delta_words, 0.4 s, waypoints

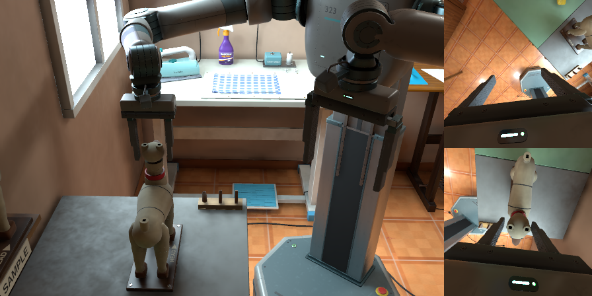R -179 636 999, 1 100 0, -100 1 3, 74. L 217 462 679, 0 100 0, -77 0 64, 128. Base. Camera 920, 0 52 85, 100 0 0

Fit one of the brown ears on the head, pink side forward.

R right 6 up 54 away 4 ccw 1 L right 1 near 1 tipaway 0 B500500500
